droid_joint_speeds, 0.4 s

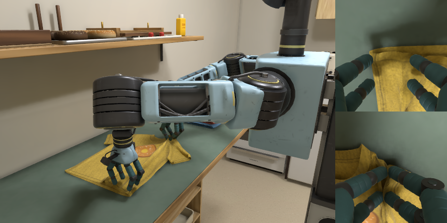R joints 89 33 -106 89 -91 73 56, 503 -133 849, 0 0 -100, -100 -2 0, 0, tips 18 -11 130, 19 4 130, -19 -2 128, -19 -17 129. L joints 98 49 -120 103 -90 65 53, 462 227 838, 0 0 -100, 100 1 0, 45, tips 19 31 131, 19 -30 131, -19 -30 131, -19 30 131. Torso joints 683. Base. Camera -42 747 1315, 52 -80 -32, -84 -54 -1

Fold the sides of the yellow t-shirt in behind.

[0.00, 0.00, 0.00, 0.00, 0.00, 0.00, 0.00, 1.00, 0.000, 0.000, 0.000, 0.000, 0.000, 0.000, 0.000, 0.000, 0.000, 0.000, 0.000, 0.000, -0.01, -0.01, -0.01, 0.03, -0.03, -0.02, 0.04, 0.59, 0.000, 0.000, 0.000, 0.000, 0.000, 0.000, 0.000, 0.000, 0.000, 0.000, 0.000, 0.000, 0.000, 0.000, 0.000, 0.000]
